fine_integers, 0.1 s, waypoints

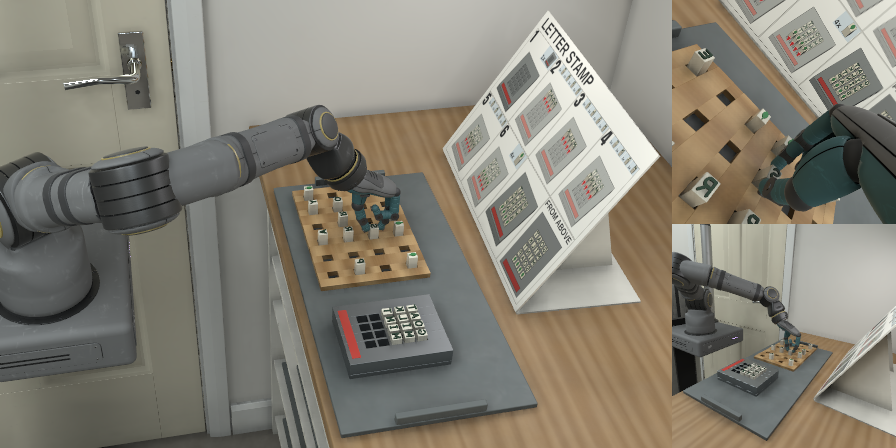R 550 26 41, 0 0 -100, 100 0 0, 4, tips 13 27 105, 13 50 106, 5 37 62. Base. Camera 232 -1017 913, 19 76 -63, 98 -22 3
54978,2637,4071,-22222,-22167,27,392,1269,2706,10476,1295,5046,10598,514,3669,6246,0,0,0

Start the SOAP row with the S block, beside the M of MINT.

54851,1966,6939,-22275,-22139,-47,0,1370,3778,10082,1501,3902,10104,514,3669,5946,19,0,3
